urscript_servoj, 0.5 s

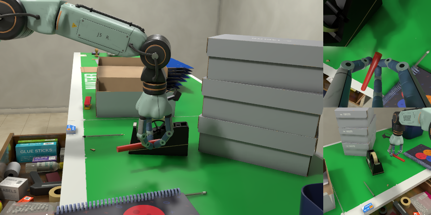R joints 13 48 52 8 73 71, 639 -121 86, 3 10 -99, 6 -99 -10, 13, tips 0 -21 147, 9 6 143, -8 7 145. Torso joints 289. Camera 454 -905 432, 24 93 -29, 97 -24 5
servoj([0.2278, 0.8373, 0.9115, 0.1411, 1.2735, 1.2415])
rq_move(232)
set_thumb([0.000, -0.021, 0.147])
set_index([0.009, 0.006, 0.143])
set_middle([-0.008, 0.007, 0.145])
set_torso([0.289])

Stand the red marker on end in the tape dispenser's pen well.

servoj([0.3444, 0.8791, 0.7179, 0.6043, 1.4956, 0.8265])
rq_move(255)
set_thumb([0.000, -0.002, 0.138])
set_index([0.008, -0.001, 0.142])
set_middle([-0.001, -0.010, 0.136])
